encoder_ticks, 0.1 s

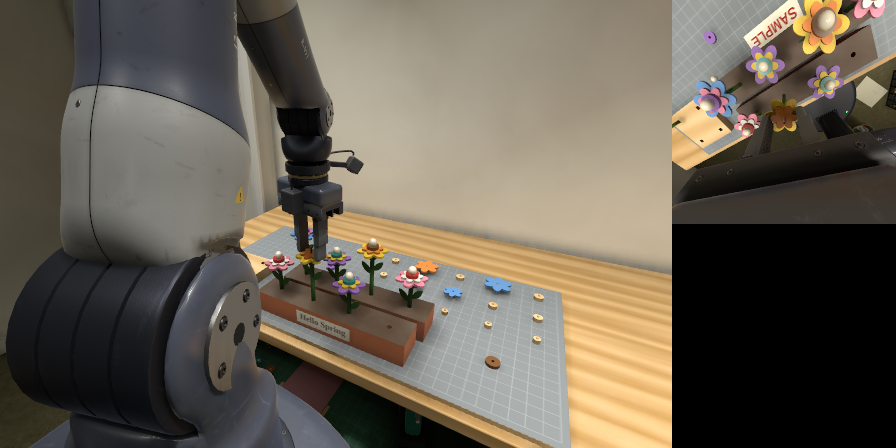R joints -18 22 109 0 49 33, 386 105 158, 0 0 -100, -26 -96 0, 35. Torso joints 542. Base. Camera -31 -192 421, 79 47 -39, 50 -86 -1
1848,2300,3289,2052,2602,2419,35,542,0,0,2048

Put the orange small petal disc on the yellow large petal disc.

1848,2301,3290,2052,2602,2419,45,542,0,0,2048
